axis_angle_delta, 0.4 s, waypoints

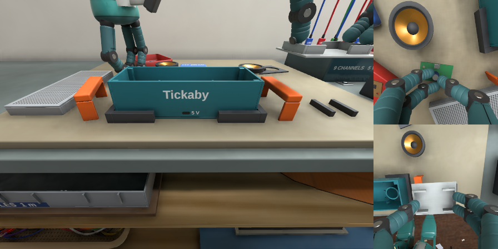R 399 -168 112, 0 0 -100, 0 -100 0, 54, tips 0 -35 145, 12 36 146, -12 36 147. L 524 121 30, 1 -1 -100, -94 34 -1, 0, tips 0 11 144, 12 -11 146, -12 0 143. Base. Head 0 33. Camera 191 0 117, 83 0 -55, 0 -100 0

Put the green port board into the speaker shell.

right position: 0.0 0.0 0.0; rotation: -0.18 0.93 0.31 0.4; gripper: 3.9; thumb: 0.0 1.6 -0.4; index: 0.0 -1.0 -0.2; middle: 0.0 -1.3 -0.2
left position: 0.0 0.0 0.7; rotation: 0.03 -0.09 1.00 0.6; thumb: 0.0 -0.2 0.0; index: 0.0 0.5 -0.2; middle: 0.0 -0.4 0.2
base: 0.0 0.0 0.0
